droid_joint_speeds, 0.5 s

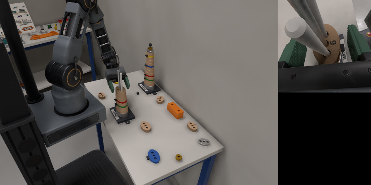R joints -22 24 138 -49 71 -16, 301 -48 175, -20 -84 -50, -97 23 0, 71. Torso joints 476. Base. Camera -155 -781 723, 51 65 -56, 79 -62 0

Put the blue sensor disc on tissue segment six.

[0.24, -0.87, 0.03, 0.30, 0.06, -0.78, 0.24, 0.000, 0.000, 0.000, 0.000]
